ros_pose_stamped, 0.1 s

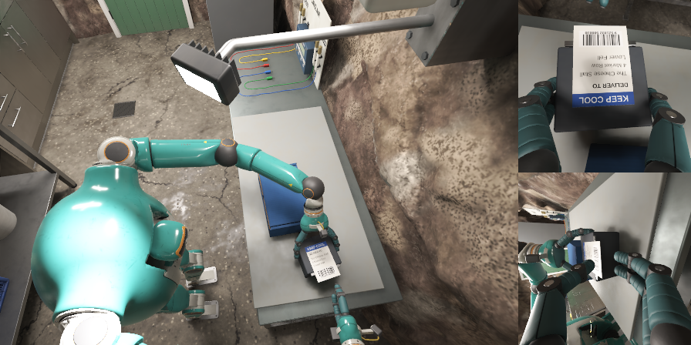R 616 -202 106, 11 87 -49, 8 -50 -86, 28, tips 0 -23 145, 12 22 147, -12 22 147. L 588 -56 76, 2 -58 -81, -100 -7 3, 118, tips 0 67 147, 12 -69 146, -12 -68 146. Base. Camera 396 -277 1005, 4 51 -86, 99 -14 -3
right_pose: {position: {x: 0.6163, y: -0.2015, z: 0.1064}, orientation: {x: -0.862, y: -0.008, z: -0.069, w: 0.502}}
right_gripper: {position: 0.0275}
right_thumb: {thumb_x: 0.0000, thumb_y: -0.0228, thumb_z: 0.1454}
right_index: {index_x: 0.0115, index_y: 0.0216, index_z: 0.1467}
right_middle: {middle_x: -0.0115, middle_y: 0.0220, middle_z: 0.1467}
left_pose: {position: {x: 0.5883, y: -0.0556, z: 0.0761}, orientation: {x: 0.700, y: -0.645, z: 0.216, w: 0.218}}
left_gripper: {position: 0.1185}
left_thumb: {thumb_x: 0.0000, thumb_y: 0.0674, thumb_z: 0.1474}
left_index: {index_x: 0.0115, index_y: -0.0686, index_z: 0.1460}
left_middle: {middle_x: -0.0115, middle_y: -0.0677, middle_z: 0.1457}
base: {forward: 0.0000, left: 0.0000, turn_left: 0.000}

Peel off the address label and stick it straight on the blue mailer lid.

right_pose: {position: {x: 0.6128, y: -0.1830, z: 0.0954}, orientation: {x: -0.862, y: -0.005, z: -0.070, w: 0.502}}
right_gripper: {position: 0.0227}
right_thumb: {thumb_x: 0.0000, thumb_y: -0.0188, thumb_z: 0.1444}
right_index: {index_x: 0.0115, index_y: 0.0186, index_z: 0.1457}
right_middle: {middle_x: -0.0115, middle_y: 0.0180, middle_z: 0.1457}
left_pose: {position: {x: 0.5911, y: -0.0566, z: 0.0761}, orientation: {x: 0.703, y: -0.641, z: 0.227, w: 0.207}}
left_gripper: {position: 0.1038}
left_thumb: {thumb_x: 0.0000, thumb_y: 0.0428, thumb_z: 0.1523}
left_index: {index_x: 0.0115, index_y: -0.0526, index_z: 0.1480}
left_middle: {middle_x: -0.0115, middle_y: -0.0535, middle_z: 0.1480}
base: {forward: -0.0002, left: -0.0001, turn_left: 0.000}
